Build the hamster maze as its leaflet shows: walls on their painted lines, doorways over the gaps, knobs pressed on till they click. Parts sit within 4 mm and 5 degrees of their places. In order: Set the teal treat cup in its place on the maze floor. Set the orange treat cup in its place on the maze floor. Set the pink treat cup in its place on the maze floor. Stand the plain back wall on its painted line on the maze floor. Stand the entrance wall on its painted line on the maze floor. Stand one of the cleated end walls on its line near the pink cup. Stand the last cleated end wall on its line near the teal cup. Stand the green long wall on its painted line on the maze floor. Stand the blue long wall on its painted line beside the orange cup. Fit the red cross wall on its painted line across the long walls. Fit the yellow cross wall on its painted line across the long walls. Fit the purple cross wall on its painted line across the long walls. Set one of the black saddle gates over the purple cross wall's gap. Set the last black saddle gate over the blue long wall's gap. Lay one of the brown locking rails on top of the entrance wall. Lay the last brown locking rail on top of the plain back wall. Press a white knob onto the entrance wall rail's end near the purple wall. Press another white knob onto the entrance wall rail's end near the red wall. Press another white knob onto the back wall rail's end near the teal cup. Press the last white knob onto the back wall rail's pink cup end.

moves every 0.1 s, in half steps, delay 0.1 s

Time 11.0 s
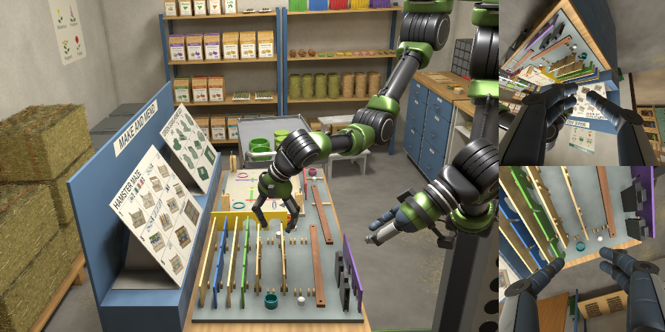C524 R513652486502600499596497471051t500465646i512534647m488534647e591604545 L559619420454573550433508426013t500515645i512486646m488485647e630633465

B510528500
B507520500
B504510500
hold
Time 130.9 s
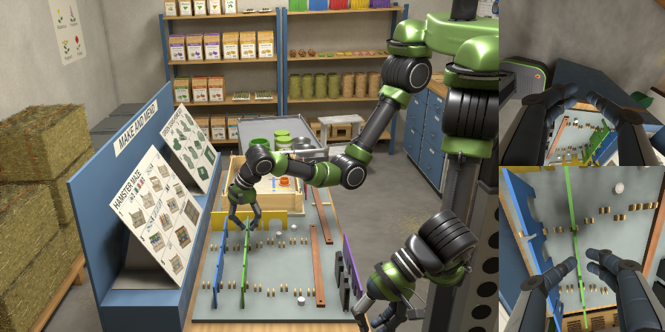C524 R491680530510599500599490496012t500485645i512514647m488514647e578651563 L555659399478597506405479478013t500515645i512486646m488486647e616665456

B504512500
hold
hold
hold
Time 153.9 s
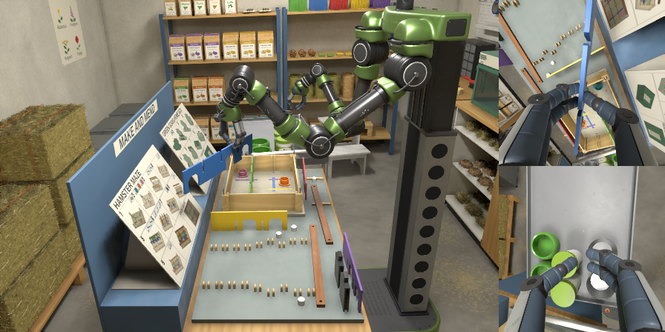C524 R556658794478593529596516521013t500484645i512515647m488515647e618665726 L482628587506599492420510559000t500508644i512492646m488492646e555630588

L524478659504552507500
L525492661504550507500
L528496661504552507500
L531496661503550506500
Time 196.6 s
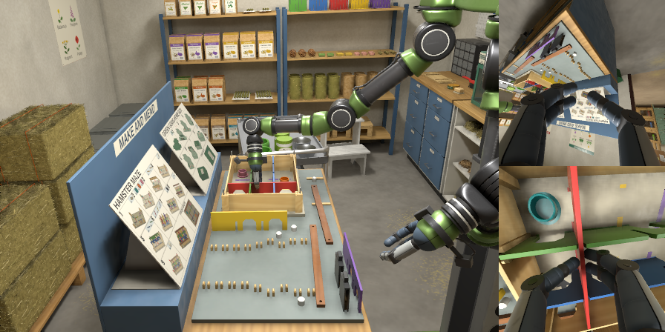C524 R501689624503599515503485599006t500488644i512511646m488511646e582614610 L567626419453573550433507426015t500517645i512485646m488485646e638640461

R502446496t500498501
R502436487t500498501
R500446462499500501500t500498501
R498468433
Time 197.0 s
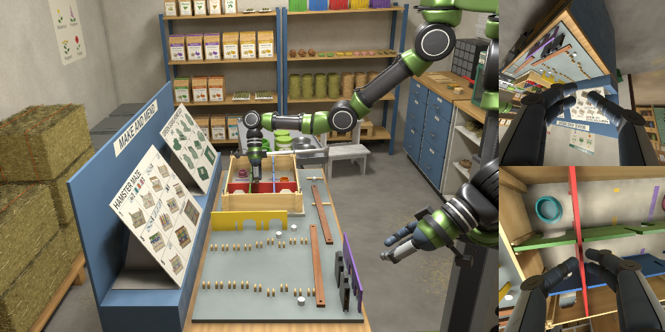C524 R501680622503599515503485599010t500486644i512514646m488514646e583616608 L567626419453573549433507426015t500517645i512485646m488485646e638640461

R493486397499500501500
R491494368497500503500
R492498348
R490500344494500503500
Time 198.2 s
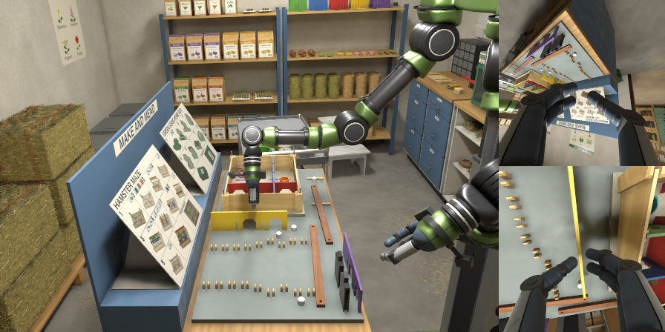C524 R498681572500599511503489599012t500485645i512514646m488514646e585619588 L567626418453573550433507426015t500517645i512485646m488485646e638640461

hold
hold
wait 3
R503506503
R503518503
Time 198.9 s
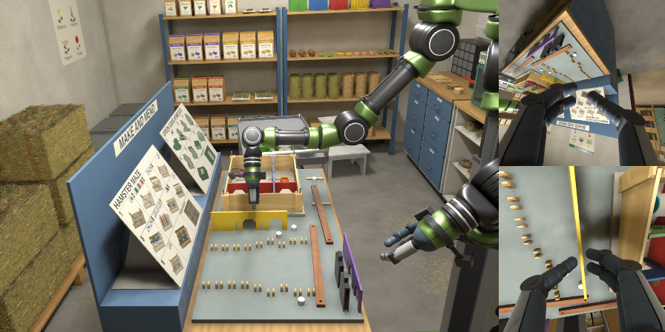C524 R498681572500599511503489599012t500485645i512514646m488514646e585619588 L567626418453573550433507426015t500517645i512485646m488485646e638640461

R503534503
R503544503
R503542503
R504532502
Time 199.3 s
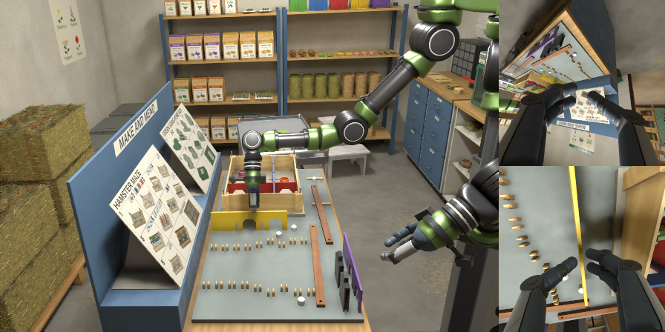C524 R498687572500599511503489599012t500485645i512514646m488514646e584619588 L567626418453573550433507426015t500517645i512485646m488485646e638640461

R503518500
hold
hold
hold
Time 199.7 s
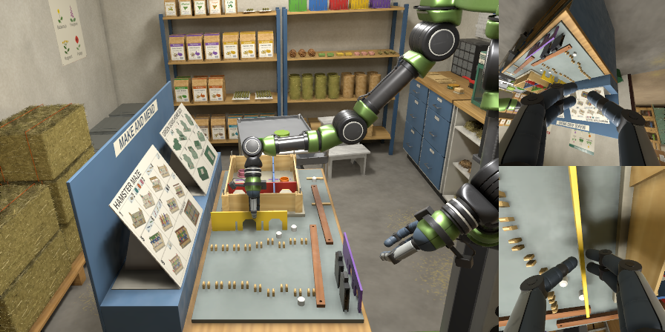C524 R498691572500599511503489599012t500485645i512514646m488514646e584618588 L567626418453573550433507426015t500517645i512485646m488485646e638640461

Rt500503500i500497500m500497500
R501500501t500504500i500496500m500496500
Rt500504500
Rt500504500i500496500m500496500
Rt500504500i500496500m500496500
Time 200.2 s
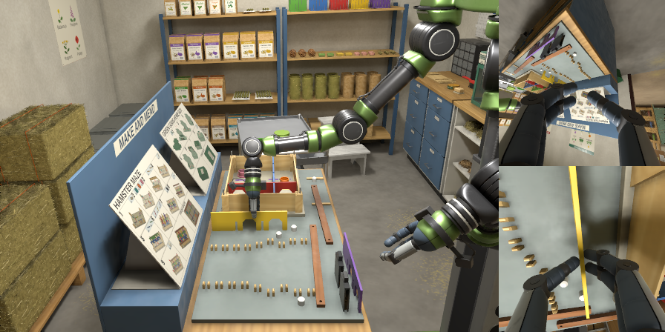C524 R498691572500599511503489599004t500489645i512510646m488510646e583618588 L567626418453573550433507426015t500517645i512485646m488485646e638640461

Rt500499500i500496500m500496500
Rt500512494i500491496m500491496
R503496503t500525485i500481490m500481490
R503486503t500535475i500474484m500474484
R503466503t500533477
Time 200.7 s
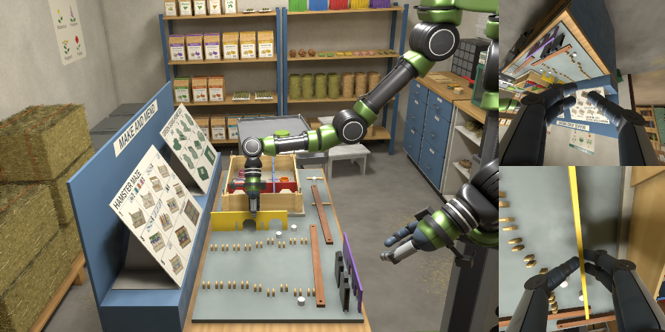C524 R498691572500599511503489599000t500491644i512508646m488508646e583618588 L567626418453573550433507426015t500517645i512485646m488485646e638640461

R504436502
R501408501t500531479i500474485m500474485
R500388506499496501500
R497380511498488504500
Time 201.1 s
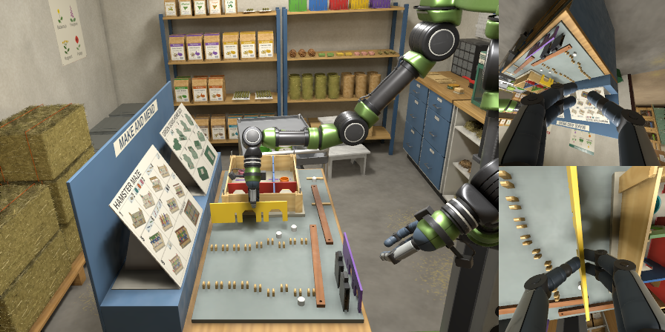C524 R498680572500599510503490599000t500492643i512508646m488508646e585619588 L567626418453573550433507426015t500517645i512485646m488485646e638640461

R492380524500474508500
R488386534501460513500
R482408545502448517500
R476434553505440520500
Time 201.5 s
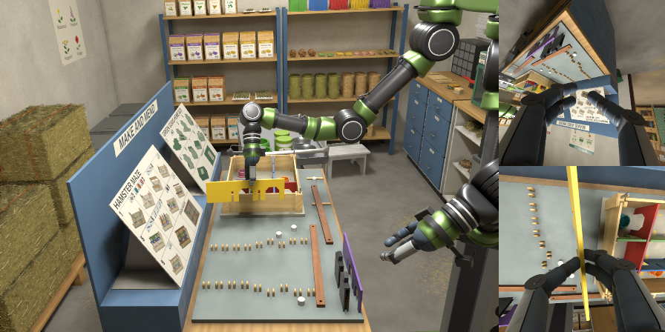C524 R496659576492599510486489598000t500492643i512508646m488508646e583618590 L567626418453573550433507426015t500517645i512485646m488485646e638640461

R464464556508440526500
R454480557513442532500
R449490559516442534500
R450494561520442533500
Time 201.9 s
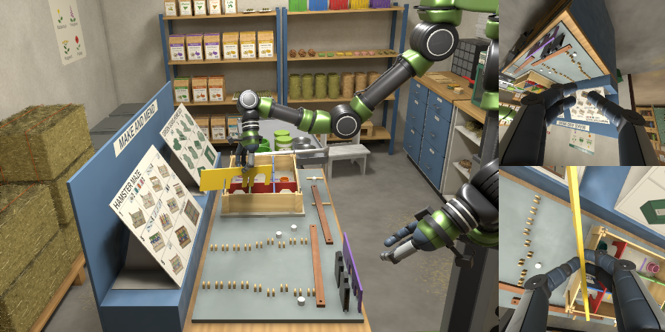C524 R488652586472596509455479587000t500492643i512508646m488508646e580615593 L567626418453573550433507426015t500517645i512485646m488485646e638640461

R454494565526440530500
R458492567529438528500
R468492568533436524500i500473484
R475494570536436518500
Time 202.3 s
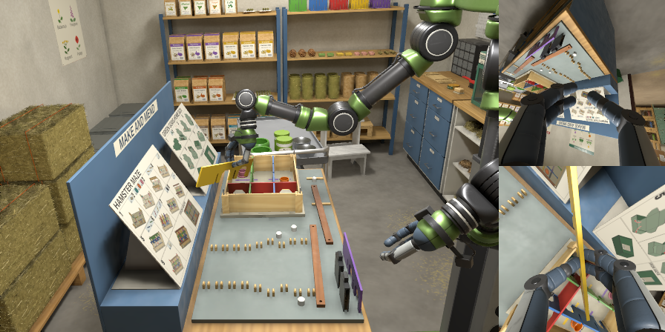C524 R478651599450586508430455556000t500492643i512508646m488508646e578612597 L567626418453573550433507426015t500517645i512485646m488485646e638640461

R485494569539434512500
R494496569541432505500
R505498567541432500500
R512498565541432494500
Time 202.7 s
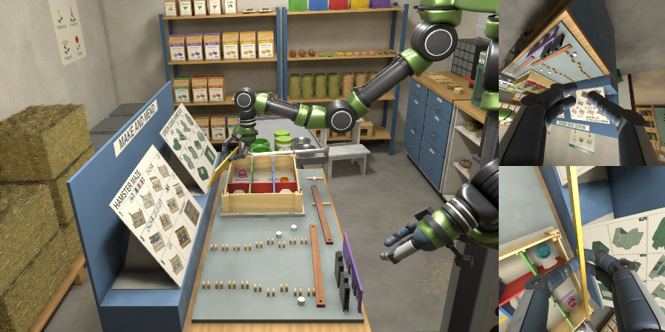C524 R475651609443582506420443518000t500492643i512508646m488508646e578612599 L567626419453573550433507426015t500517645i512485646m488485646e638640461

R522500564540434487500
R529502563537434481500
R538504561532436475500
R546504558528438471500
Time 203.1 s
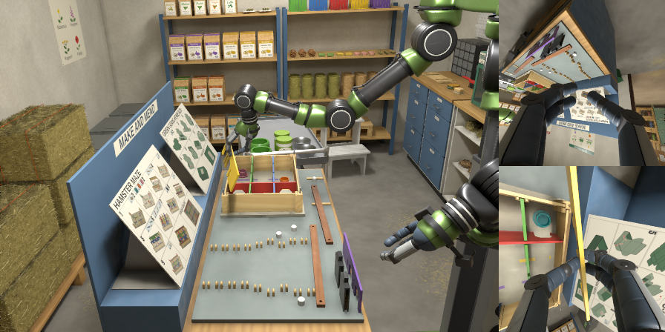C524 R479651621448585503418451471000t500492643i512508646m488508646e578612601 L567626419453573550433507426015t500517645i512485646m488485646e638640461

R554504554524440467500
R557504551519442465500t500531480m500473484
R552502550515440466500
R547500549512440469500
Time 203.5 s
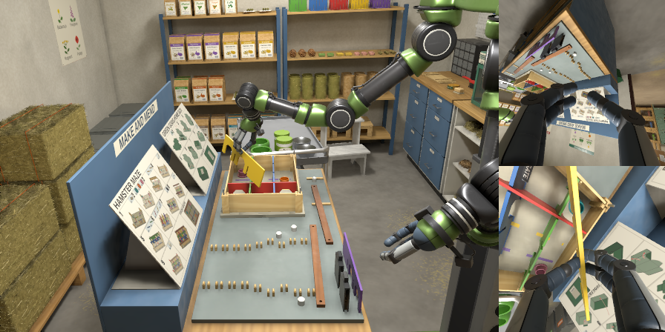C524 R488653630465594499428472436000t500492643i512508646m488508646e579612604 L567626419453573550433507426015t500517645i512485646m488485646e638640461

R541500549511436473500
R538500549508436476500
R535500549505434476500
R535502549502434476500
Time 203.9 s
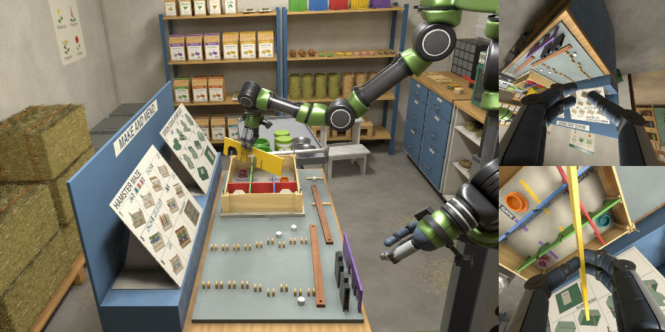C524 R496653640484598494459488410000t500492643i512508646m488508646e580613607 L567626419453573550433507426015t500517645i512485646m488485646e638640461

R533516543499440479500
R530530538499446482500
R522536526499460487500
R515530516499474493500
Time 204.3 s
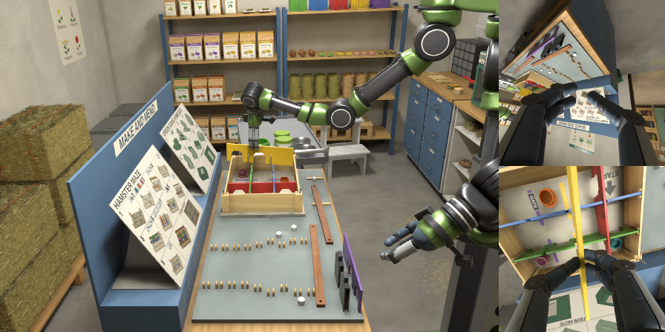C524 R500657647497600491488490401000t500492644i512508646m488508646e581614610 L567626419453573550433507426015t500517645i512485646m488485646e638640461

R510518507499486496500
R507510504
Rt500530481i500473483
hold
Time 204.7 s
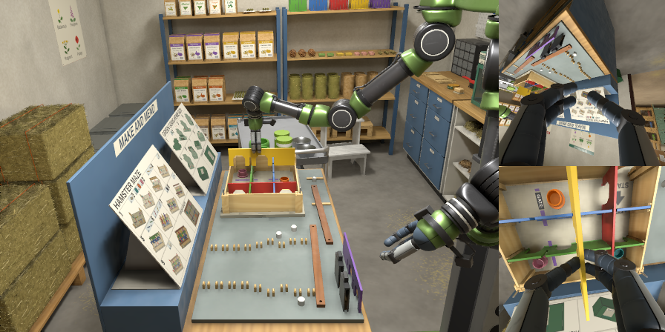C524 R502660648501599490496490401000t500492644i512508646m488508646e583614611 L567626419453573549433507426015t500517645i512485646m488485646e638640461

hold
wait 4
R504500502497500503500
R507502502496498507500
R510508502491498511500
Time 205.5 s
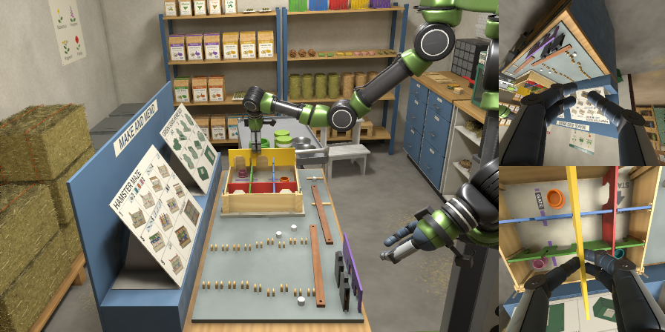C524 R502660648501599490496490401000t500491644i512508646m488508646e583615611 L567626419453573550433507426015t500517645i512485646m488485646e638640461

R511510500491498511500
R508510500494500508500
R506508500
R501508501
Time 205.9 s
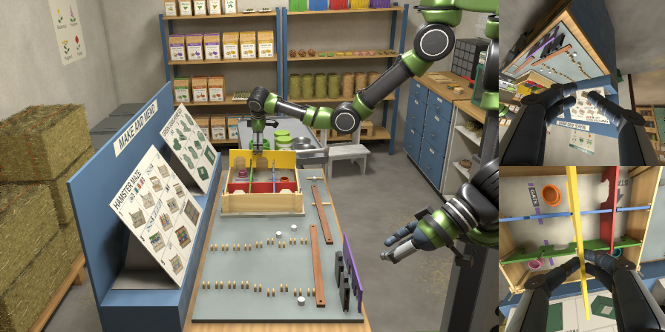C524 R503662648495599485498485401000t500491644i512508646m488508646e587618612 L567626419453573550433507426015t500517645i512485646m488485646e638640461

R500510500499500501500
R503514500
R503514500
R503512500
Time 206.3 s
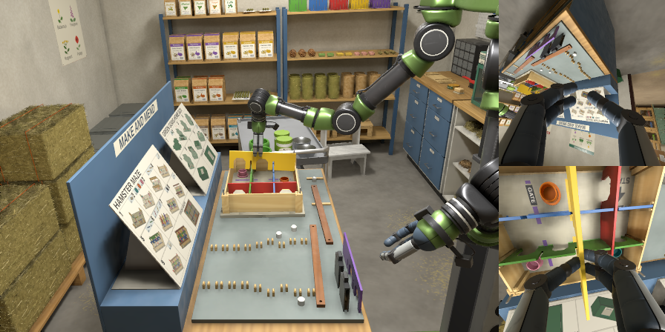C524 R503665648494599484498484401000t500491644i512508646m488508646e587619612 L567626419453573550433507426015t500517645i512485646m488485646e638640461

R503510500
R503510500500500497500
R501512499500500494500
R499512499500500492500
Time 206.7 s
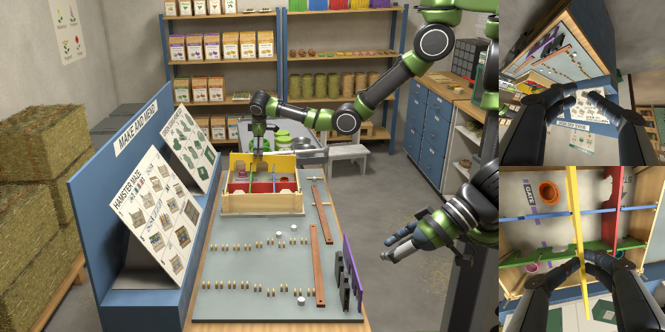C524 R503667648494599484498484401000t500491644i512508646m488508646e587618612 L567626419453573549433507426015t500517645i512485646m488485646e638640461

R497514500500500492500
R497514500499500493500
R499516501500500494500
R499512501
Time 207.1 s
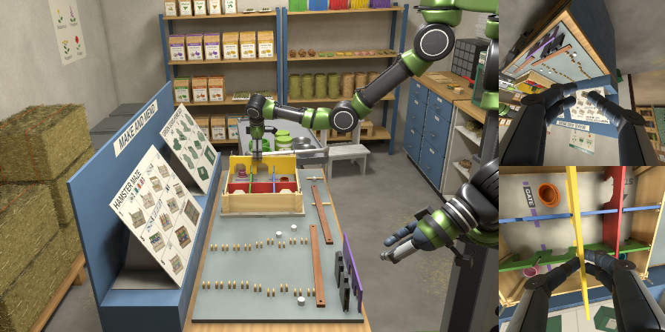C524 R502670648499599484497484401000t500491644i512508646m488508646e585616612 L567626419453573549433507426015t500517645i512485646m488485646e638640461

R500510500t500529482i500472483m500473483
R501506501
hold
hold
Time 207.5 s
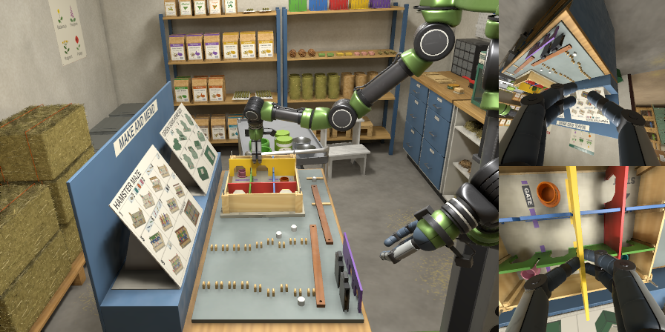C524 R502672648501599484497484401000t500491644i512508646m488507645e583615612 L567626419453573549433507426015t500517645i512485646m488485646e638640461

R503498500
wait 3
R504498499500500497500
R504500499
R503508497
R501522499501500499500
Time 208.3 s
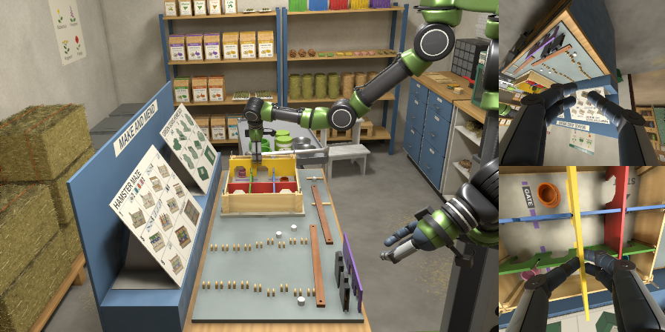C524 R502672648502599484497485401000t500491644i512508646m488507645e583614612 L567626419453573549433507426015t500517645i512485646m488485646e638640461

R503536500
R503546500
R503552500
R503552500
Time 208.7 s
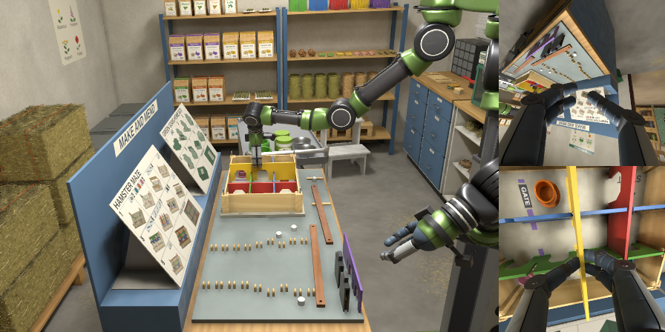C524 R502679648503599485497485401000t500491644i512508646m488507645e582613612 L567626419453573550433507426015t500517645i512485646m488485646e638640461

R503544500
R503532500
R503520500
R503510500
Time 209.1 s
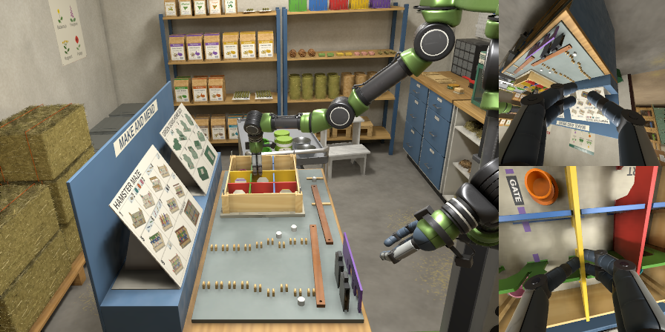C524 R502686648503599485497485401000t500491644i512508646m488507645e581612613 L567626419453573549433507426015t500517645i512485646m488485646e638640461

hold
R503500500
Rt500529483i500472482m500473483
hold
hold
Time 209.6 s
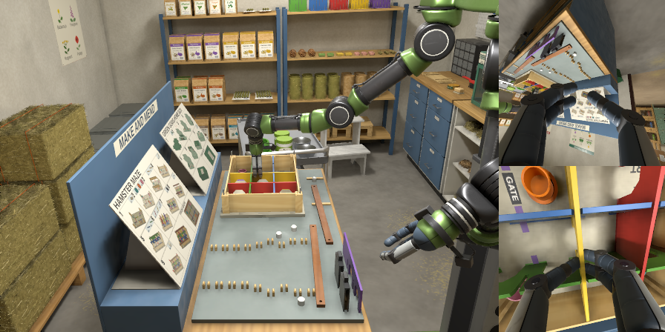C524 R502688648502599485497485401000t500491644i512508646m488507645e581612613 L567626419453573550433507426015t500517645i512485646m488485646e638640461

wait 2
R503498500t500516492i500485492m500485492
R503496500t500500501i500499500m500499500
Rt500499500i500501500m500501500
Rt500497500i500502500m500502500
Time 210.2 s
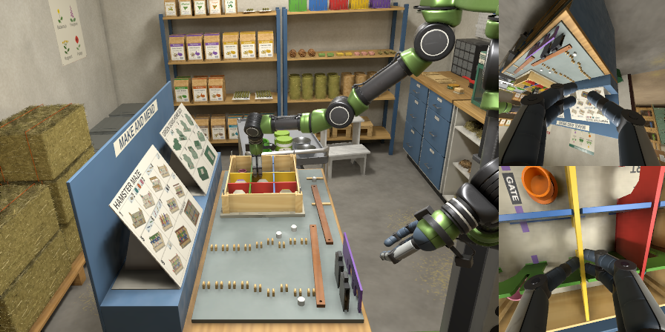C524 R502688648502599485497485401003t500489645i512509646m488509646e581612613 L567626419453573550433507426015t500517645i512485646m488485646e638640461

Ri500502499m500502499
hold
Rm500501500
R503496500i500501500 L501500501
R503484500t500499501i500503501m500503501 L495504510500502500500t500495499i500504499m500504499
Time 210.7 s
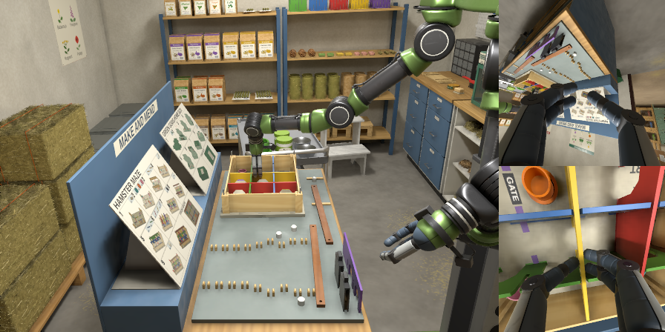C524 R502688648502599485497485401006t500487644i512511645m488511645e581612613 L567626419453573550433507426015t500517645i512485646m488485646e638640461

R503466500499500501500t500498501 L485512522500506497500t500499500i500501500m500501500
R505434506496502504500t500498501i500503501m500503501 L467524547500510494500t500494497i500505498m500505498
R511406517490506510500t500498500 L453538569499514493500t500501501i500499501m500499501
R526386539477512522500 L442550596497520491500
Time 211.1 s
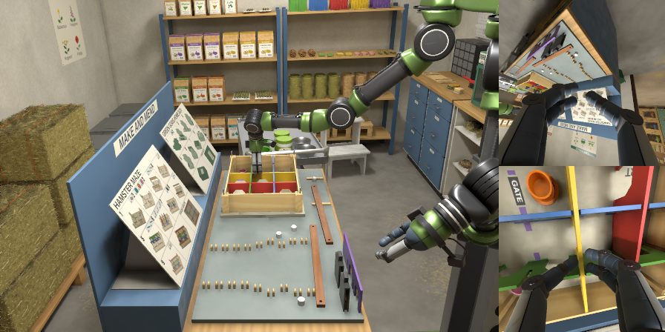C524 R502681648501599484496484401010t500486645i512513646m488513646e584615613 L563629424456574551430509429008t500513644i512488645m488487646e637641464

R543380561462516536500t500499500 L442558613495524491500t500503502i500498501m500498501
R574384570452514554500 L448562623493526490500
R603386571448508568500 L457562626493524490500
R634386549458498575500 L468562629490526490500
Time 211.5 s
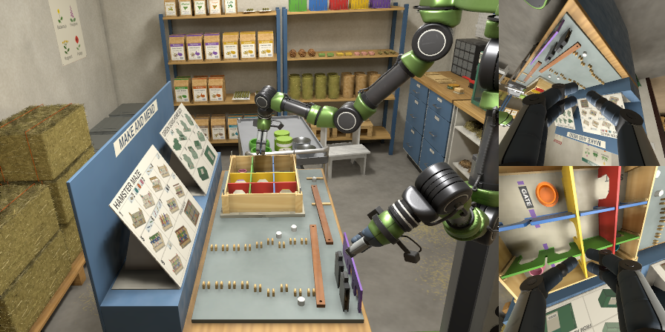C524 R510660658476590463495461408012t500485645i512514646m488514647e599624621 L553640443469578554422511439012t500515646i512486647m488486647e638642472

R655380522471488577500 L476566632488528490500
R663376486487478573500 L489568634486530491500
R662376460498474565500 L497572634486530491500
R646380442507474554500 L509570635485532492500
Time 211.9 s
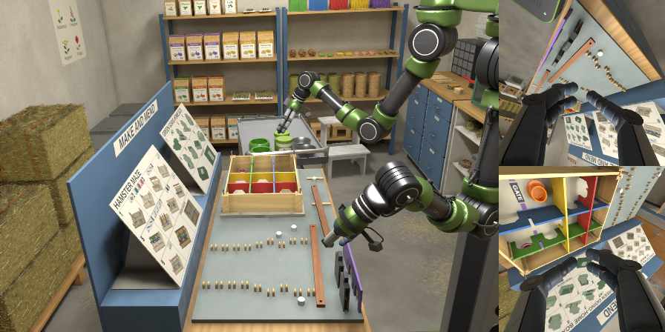C524 R535638662444564447522450416012t500485645i512514646m488514647e624636619 L549651467484584552413513453013t500515646i512486646m488486647e644643479

R628390434511476544500 L519572634482534492500
R596414442510480531500 L533572631480536494500
R566444457508484520500 L543572630479538495500
R536472474504490510500 L557570628477540497500
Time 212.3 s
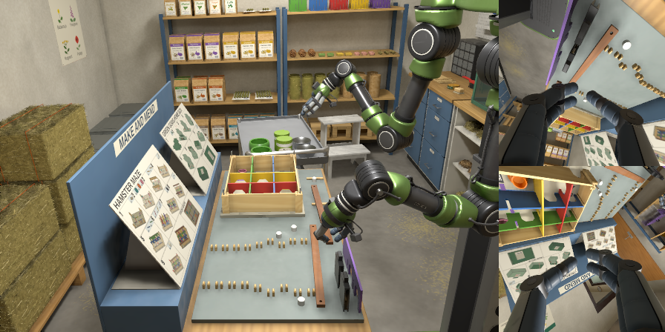C524 R555621652437553444542463417012t500485645i512514646m488514647e633639613 L551663488497589545406513468013t500515646i512486646m488486647e649643481

L567570621476544498500
L573566607476542501500
L572558591479540504500
L560544564484532504500
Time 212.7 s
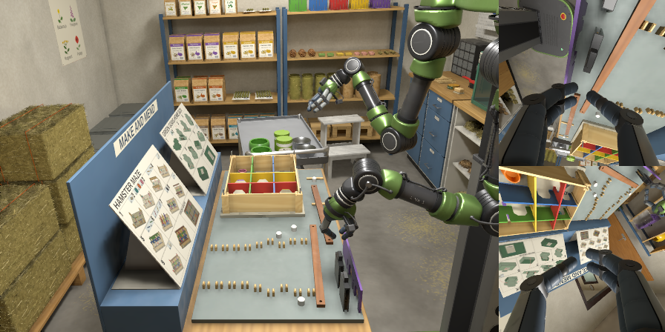C524 R559618649437552442547467419012t500485645i512514646m488514647e635640611 L562676510508595530401512491013t500515646i512486646m488486647e657643479

L543528539490522504500
L523514519496512501500
L511506509497506500500
L506502503
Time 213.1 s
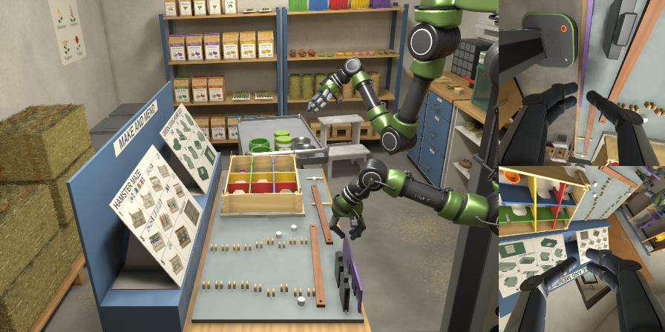C524 R559618649437551442548466419012t500485645i512514646m488514647e635640611 L570682519510597521401509506013t500515646i512486646m488486647e661642476

hold
hold
hold
hold
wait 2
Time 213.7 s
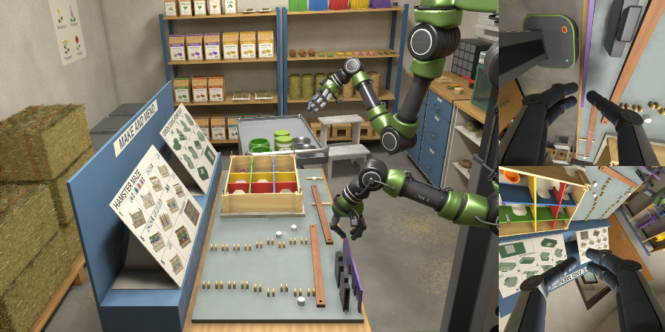C524 R559618649437551442548466419012t500485645i512514646m488514647e635640611 L571682519511597520401510507013t500515646i512486646m488486647e661642475

L501500499
hold
R504498496
hold
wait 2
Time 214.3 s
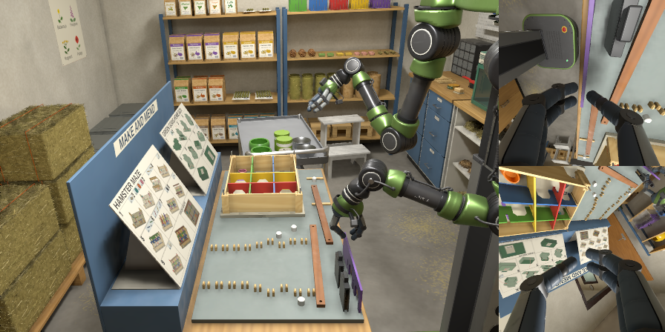C524 R559618649437551442548466419012t500485645i512514646m488514647e636640611 L571683519511597520401510507013t500515646i512486646m488486647e661642475

L502508496
L502518496
L502534496
L501544499
L501542499
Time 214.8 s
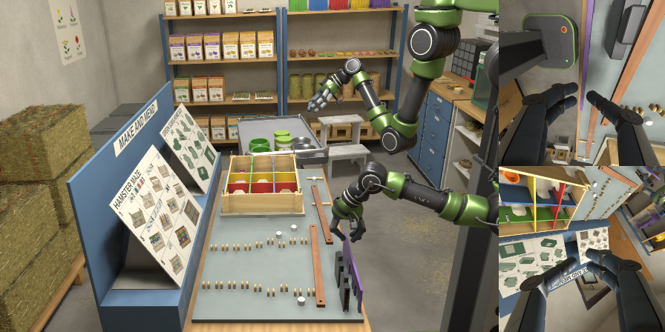C524 R559618649437551442548466419012t500485645i512514646m488514647e636640611 L571685519511597520401510507013t500515646i512486646m488486647e662642475

L503532497
L503518497
hold
hold
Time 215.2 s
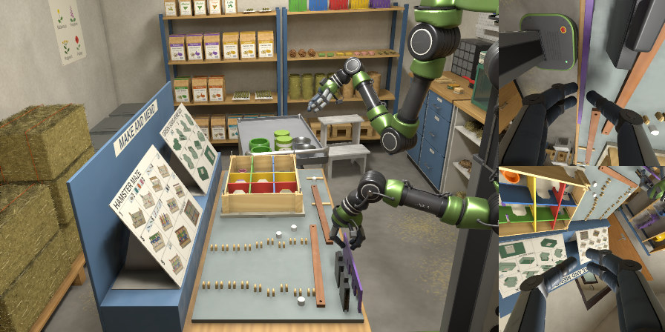C524 R559618649437551442548466419012t500485645i512514646m488514647e636640611 L571692519511597520401510507013t500515646i512486646m488486647e662642475

hold
Lt500496500i500504500m500504500
L501500499t500495500i500505500m500505500
Lt500495500
Lt500495500i500505500m500505500
